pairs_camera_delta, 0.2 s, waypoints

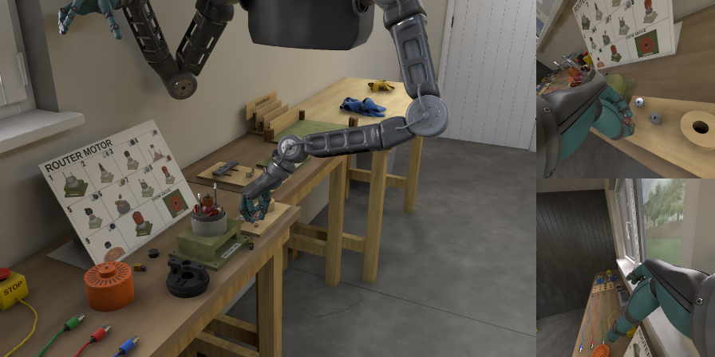R -411 -351 1177, 20 89 -40, -82 -7 -56, 96, tips 15 -12 123, 21 106 124, 4 106 125, -13 107 122. L -34 107 1414, 1 92 40, 95 -12 27, 14, tips 15 -31 125, 24 -60 125, 6 -61 126, -10 -41 58. Base. Camera 1548, -1 -92 -40

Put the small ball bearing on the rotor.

R: position x=+0 y=+0 z=+0 | L: position x=+0 y=-30 z=-14 rotation rx=-0.1 ry=+0.1 rz=+0.0 grip=-14 thumb thumb_x=+1 thumb_y=-11 thumb_z=-3 index index_x=-1 index_y=+5 index_z=-2 middle middle_x=+0 middle_y=+6 middle_z=-2 ring ring_x=+0 ring_y=+0 ring_z=-1 | base forward=+0 left=+0 turn_left=+0.0
